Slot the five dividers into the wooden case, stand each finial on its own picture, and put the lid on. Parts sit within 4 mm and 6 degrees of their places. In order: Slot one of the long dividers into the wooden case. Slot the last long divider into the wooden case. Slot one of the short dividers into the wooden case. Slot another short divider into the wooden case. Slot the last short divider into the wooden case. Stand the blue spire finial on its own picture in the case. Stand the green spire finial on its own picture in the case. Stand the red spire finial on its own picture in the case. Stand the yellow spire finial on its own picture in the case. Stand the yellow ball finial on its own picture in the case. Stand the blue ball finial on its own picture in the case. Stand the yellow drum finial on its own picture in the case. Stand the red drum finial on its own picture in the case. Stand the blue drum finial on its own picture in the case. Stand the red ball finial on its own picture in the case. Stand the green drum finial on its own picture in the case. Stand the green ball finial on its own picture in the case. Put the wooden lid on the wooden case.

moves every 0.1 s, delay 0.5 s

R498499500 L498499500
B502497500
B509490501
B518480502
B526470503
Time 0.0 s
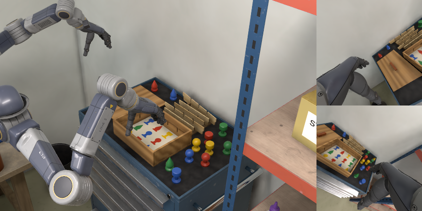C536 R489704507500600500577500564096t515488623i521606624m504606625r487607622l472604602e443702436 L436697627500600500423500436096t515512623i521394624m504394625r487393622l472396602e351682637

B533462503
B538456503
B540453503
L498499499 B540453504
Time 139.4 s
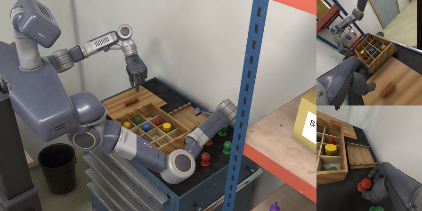C536 R554757562490599504499496600027t515517624i515576626m506543574r490540566l479539560e516718473 L475740621502600497453503588018t515476624i515430625m506457574r490460566l478461559e395712626

hold
Rt500505500i500495500
Rt500506500
Ri500494500
Rt500504500i500494500
Rt500504500i500494500
Rt501500500i500498500
Rt501505499i501495499m500500499r500500499l500500499
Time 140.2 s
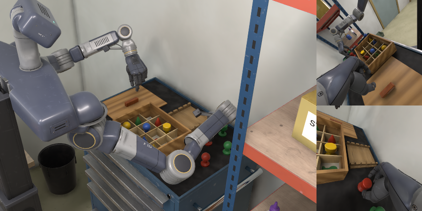C536 R554758562490599504499496600026t515518624i515575626m506543574r490540566l479539560e516719473 L475740621502600497453503588018t515476624i515430625m506457574r490460566l478461559e395712626

Rt501507498i501493498m500500497r500500497l501500497
R499498499
R499491499t500509498i501492498m500500497r500500497l501500497e503494501
R498481500m500500497r500500497l500500498e505489500
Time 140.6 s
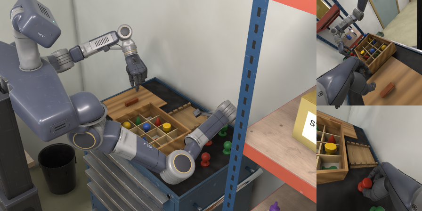C536 R554758562490599504499496600018t515523625i515569626m507543574r490540566l479539560e516719473 L475740621502600497453503588018t515476624i515430625m506457574r490460566l478461559e395712626

R493468500t500508499m500500497l500500498e506486498
R486458500m500500497r500500497l500500498e506484496
R475458500e504487492
R463465500m500500497r500501498l500501498
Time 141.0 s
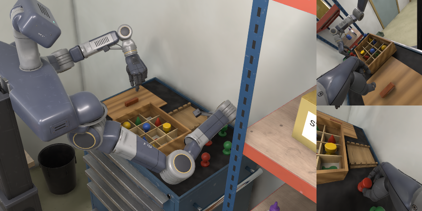C536 R554758562490599504499496600017t515523624i516568625m507543572r490540563l479539557e516719473 L475740621502600497453503588018t515476624i515430625m506457574r490460566l478461559e395712626

R454477501
R450487502
R448495502m500501499r499501499l500501499e496506492
R448500502e496507494
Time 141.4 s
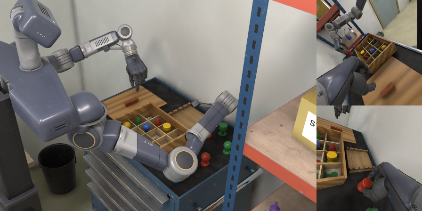C536 R551746563490599504499496600017t515524624i516568625m507543568r490540560l479539555e518713471 L475740621502600497453503588018t515476624i515430625m506457574r490460566l478461559e395712626

R448503501e496508497
R447504502e497508500
R447504502e498506503
R447505502
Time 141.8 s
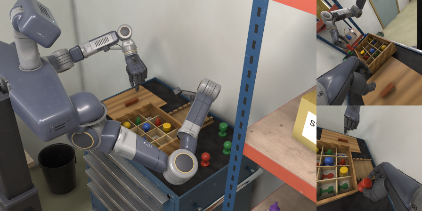C536 R533735563490599504499496600017t515524624i516568625m507543565r491541558l479540553e518713466 L475740621502600497453503588018t515476624i515430625m506457574r490460566l478461559e395712626

R448507502500501500500
R450509501
R458511501
R468512501
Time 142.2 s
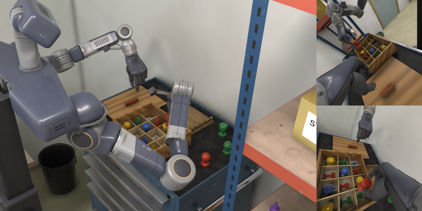C536 R510736564490599504499496600017t515524624i516568625m507544564r490541558l478541552e516716464 L475740621502600497453503588018t515476624i515430625m506457574r490460566l478461559e395712626

R480511500
R489509499
R496506499
R499503499
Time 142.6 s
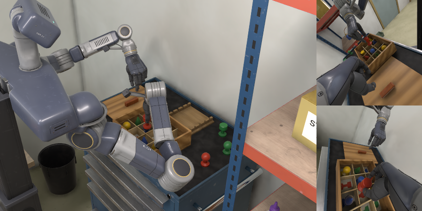C536 R488739564491599504500496600017t515524624i516568625m507544564r490541558l478541552e515719467 L475740621502600497453503588018t515476624i515430625m506457574r490460566l478461559e395712626

hold
hold
hold
R499507499e499501497
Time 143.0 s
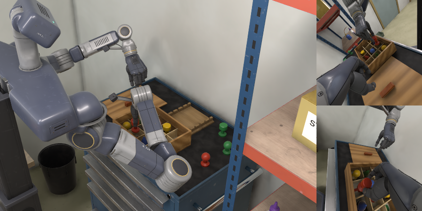C536 R478744565490599504500496600017t515524624i516568625m507544564r490541558l478541552e513723470 L475740621502600497453503588018t515476624i515430625m506457574r490460566l478461559e395712626

R500515499
R500521499
R499522499
R499518499
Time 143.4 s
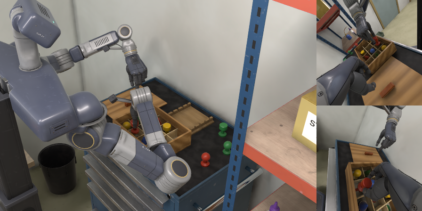C536 R478745565490599504500496600017t515524624i516568625m507544564r490541558l478541552e513724470 L475740621502600497453503588018t515476624i515430625m506457574r490460566l478461559e395712626

R499512499
R499506499
R499503499
hold
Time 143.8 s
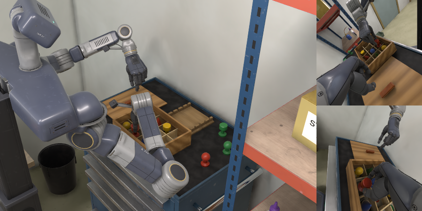C536 R478752565490599504500496600017t515524624i516568625m507544564r490541558l478541552e511726467 L475740621502600497453503588018t515476624i515430625m506457574r490460566l478461559e395712626

hold
hold
Rt501504499i500496499
Rt500501500i500500501
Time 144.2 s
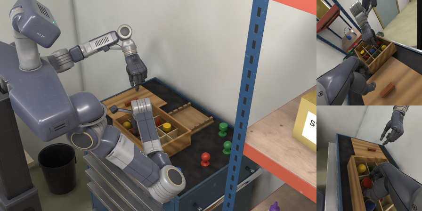C536 R478757565490599504500496600017t515524624i516568625m507544564r490541558l478541552e508729465 L475740621502600497453503588018t515476624i515430625m506457574r490460566l478461559e395712626

Rt500499500i500502500
Rt500497500i500503500
Rt500496500i500503499
hold
Rt500499500i500502500m500499504r500500502l500499502
Ri500502500m500500506l501497503
R500494499m500500506r500499506
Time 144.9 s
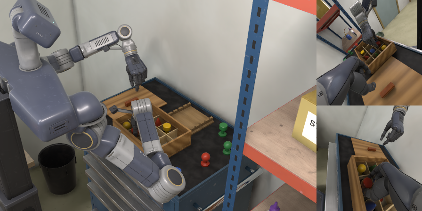C536 R478757565490599504500496600019t515523624i515569626m507544564r490541558l478541552e508729465 L475740621502600497453503588018t515476624i515430625m506457574r490460566l478461559e395712626

R500485500m500500505l501498503
R499481499500502500500m500500504r500500504l500500502
R500483498500507500500r500500502l500501504
R502487493501512500500r500500502e502497499
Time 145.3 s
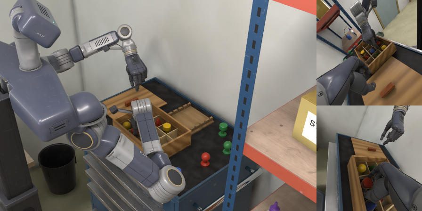C536 R478757565490599504500496600024t515519624i515572625m507544565r490541558l478541553e508730465 L475740621502600497453503588018t515476624i515430625m506457574r490460566l478461559e395712626

R507489487501516499500l500500501e499499492
R513491479501518499500r500500501l500500501
R518493472501519500500
R523496464500520500500
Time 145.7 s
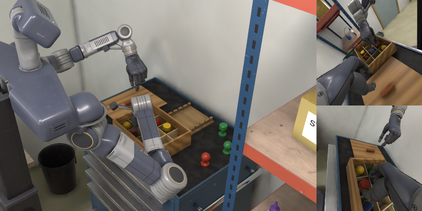C536 R479752565490599504502496600024t515519624i515574625m507544573r490540564l479538557e510728467 L475740621502600497453503588018t515476624i515430625m506457574r490460566l478461559e395712626

R528498458500519499500e478504457
R530500457500518499500e473502453
R528501458501517499500e468502457
R527502459500517499500e466502461
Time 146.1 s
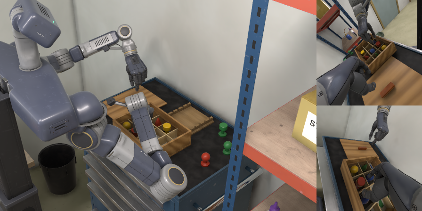C536 R482747560492599507523495597024t515519624i515574625m507544574r490540565l478538559e509728463 L475740621502600497453503588018t515476624i515430625m506457574r490460566l478461559e395712626

R528503459500517499500e464500465
R529504458500517500500
R529505457500518500500
R527506460501519499500
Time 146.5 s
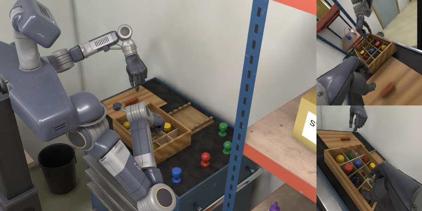C536 R494746543495599510550493586024t515519624i515574625m507544574r490540566l478539560e499730445 L475740621502600497453503588018t515476624i515430625m506457574r490460566l478461559e395712626

R522508466501519499500e468502488
R516508475500518499500e485494489
R510508484500516499500e499488490
R505506492500513499500e505490494
